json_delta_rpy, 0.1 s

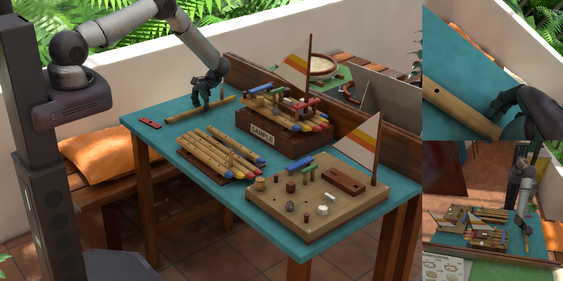R 613 111 22, 0 0 -100, 0 100 0, 36, tips 15 22 124, 24 72 125, 7 73 125, -10 40 66, -21 39 60. Base. Camera -476 -1471 986, 50 70 -50, 80 -59 -3

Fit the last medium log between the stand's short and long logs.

{"arm": {"grip": 0.26}}
